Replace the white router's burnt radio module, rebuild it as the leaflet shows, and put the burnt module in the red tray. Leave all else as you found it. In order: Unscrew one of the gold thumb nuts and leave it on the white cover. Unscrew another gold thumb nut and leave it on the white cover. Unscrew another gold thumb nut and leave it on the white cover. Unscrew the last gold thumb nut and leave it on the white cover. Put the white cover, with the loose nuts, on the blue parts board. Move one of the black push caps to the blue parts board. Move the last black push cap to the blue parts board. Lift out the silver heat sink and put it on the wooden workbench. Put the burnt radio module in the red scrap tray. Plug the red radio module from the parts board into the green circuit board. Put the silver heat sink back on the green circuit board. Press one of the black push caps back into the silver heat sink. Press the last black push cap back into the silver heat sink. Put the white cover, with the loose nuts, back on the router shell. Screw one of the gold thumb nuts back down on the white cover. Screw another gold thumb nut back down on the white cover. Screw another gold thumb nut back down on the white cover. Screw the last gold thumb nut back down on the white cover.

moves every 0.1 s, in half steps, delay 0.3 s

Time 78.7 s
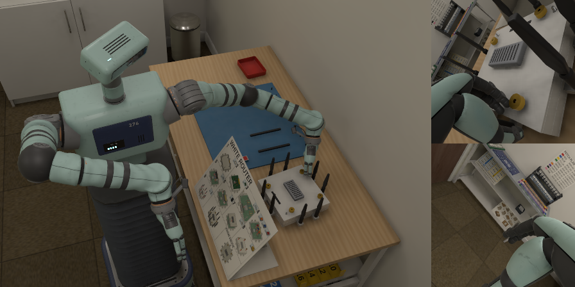C548 R479764393500600500538500407080t513490603i518589604m503590605e399695407 L601835515509600499514500599029t513482605i518441605m503440605e536773560

L468496504
L474496505t503494499
L487496517
L498496531t501498500
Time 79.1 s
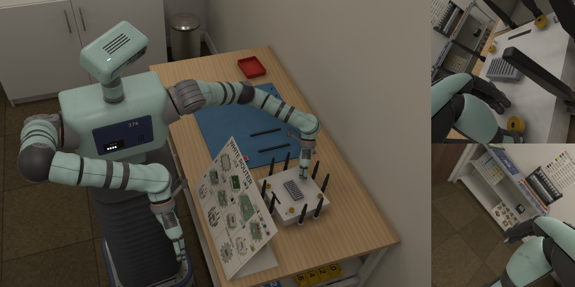C548 R479764393500600500538500407080t513490603i518589604m503590605e399695407 L595835512510600499514500599034t511486605i518440605m503440605e532773565

L508496529
L516498519t500501500
L524496508t500501500
L533496502
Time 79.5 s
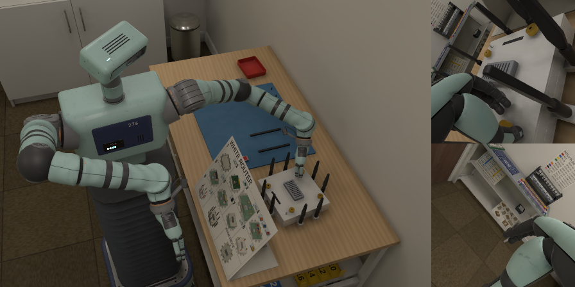C548 R479764393500600500538500407080t513490603i518589604m503590605e399695407 L593835516510600499514500599029t513481604i518440605m503440605e530773566

L534496506m500504499
L530498509
L511498496i499506500m500501500
L490496478i500506499m500499500
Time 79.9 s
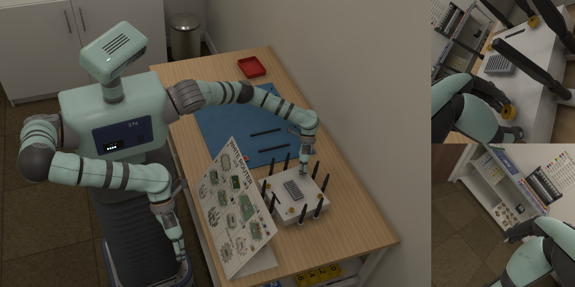C548 R479764393500600500538500407080t513490603i518589604m503590605e399695407 L599835517509600498514500599032t513482604i518435606m503439605e535773561

L478494468i500502500m500499500
L476494468i500499500
L470496483e489496516
L465496498i500499500
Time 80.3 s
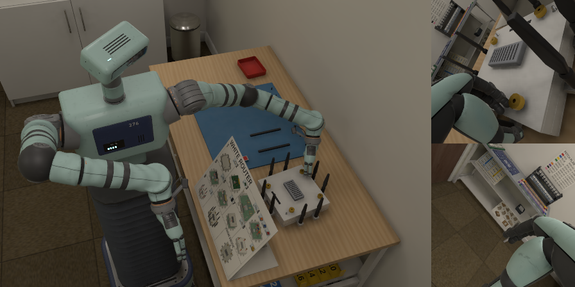C548 R479764393500600500538500407080t513490603i518589604m503590605e399695407 L601835515509600499514500599029t513482604i518441605m503440605e535774560

L468496504t502496500
L475496507t503494500
L487496517t502494500
L497496529t500498500
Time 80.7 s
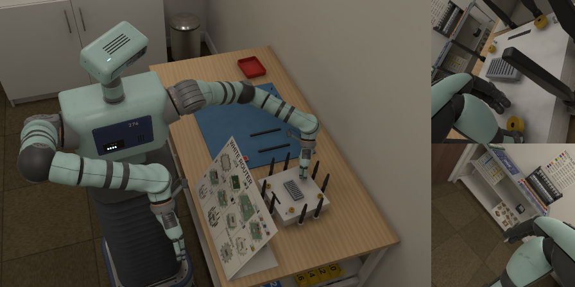C548 R479764393500600500538500407080t513490603i518589604m503590605e399695407 L595835512510600499514500599034t511486605i518440605m503439605e532773565

L508498529
L514498522t499501500
L526496507
L533496502
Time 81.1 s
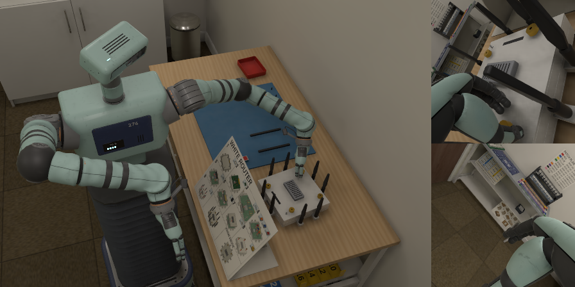C548 R479764393500600500538500407080t513490603i518589604m503590605e399695407 L593835516510600499514500599028t513480605i518440605m503439605e531773566

L534498506m500505499
L530498509m500502500
L511496496i499507499
L490496478i500506499
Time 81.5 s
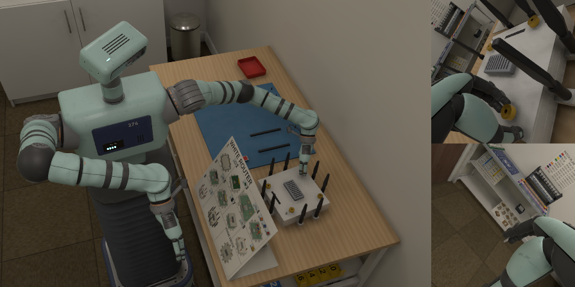C548 R479764393500600500538500407080t513490603i518589604m503590605e399695407 L599835517509600498514500599032t513481605i518435606m503439605e535773561

L478496468i500502500
L476494470i500499500
L470494483
L467496496
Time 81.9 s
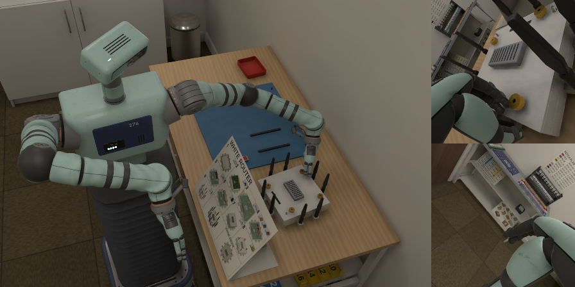C548 R479764393500600500538500407080t513490603i518589604m503590605e399695407 L601835515509600499514500599028t513481605i518441605m503440605e536773560

L468496504t503497500
L476496504t504494500
L500496512t503494499
L520496521t501498500
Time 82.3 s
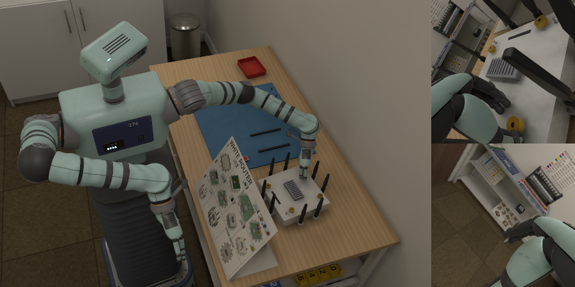C548 R479764393500600500538500407080t513490603i518589604m503590605e399695407 L595835512510600499514500599034t510486605i518440605m503440605e532773565

L517498515t499500500
Lt499501500
L498496502
hold
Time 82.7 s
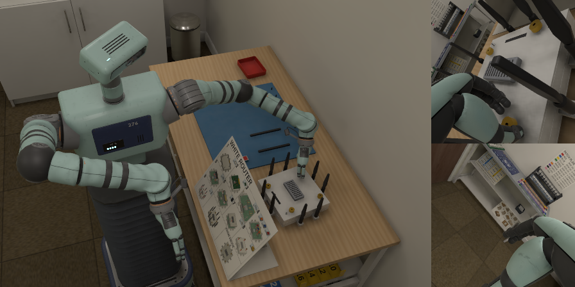C548 R479764393500600500538500407080t513490603i518589604m503590605e399695407 L596835515509600499514500599028t514481605i518440605m503440605e533773564

hold
hold
L508496486500500498500
L513496473
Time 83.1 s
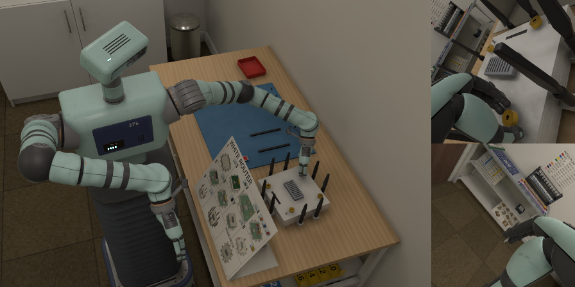C548 R479764393500600500538500407080t513490603i518589604m503590605e399695407 L596835515509600499514500599029t513481605i518440605m503440605e533773564

L495496483
L473496497
L466496502
L472496505t503494500
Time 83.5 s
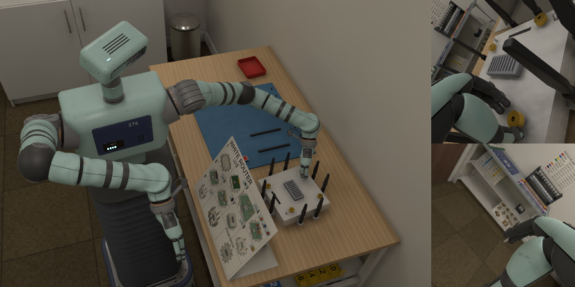C548 R479764393500600500538500407080t513490603i518589604m503590605e399695407 L598835512510599499514500599033t511485605i518440605m503440605e534773562

L485496517t503493500
L497496529t501496500
L507496527t500500499
L514498522t500501500
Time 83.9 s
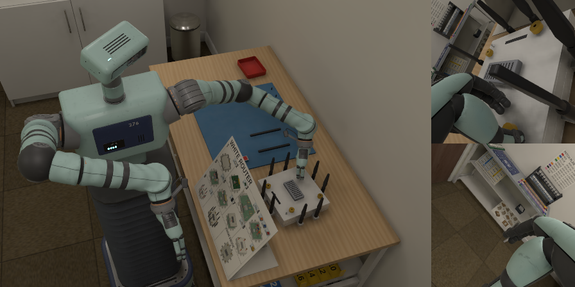C548 R479764393500600500538500407080t513490603i518589604m503590605e399695407 L593835514510599499514500599029t513482605i518440605m503440605e531773566

L524498510
L533496502t500501500
L533496504
L528496509i500504500
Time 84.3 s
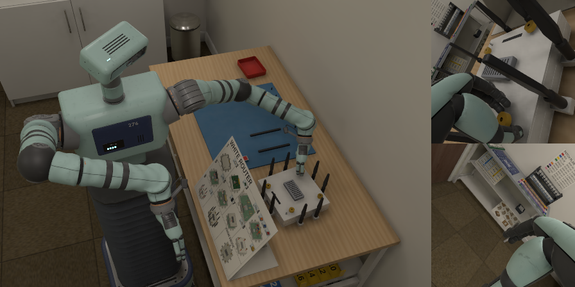C548 R479764393500600500538500407080t513490603i518589604m503590605e399695407 L595835517510599498514500599030t513481604i518440605m504437606e532773564

L509496496i500505500
L490496478i500505500
L480496467i500501500
L476496468e495496507
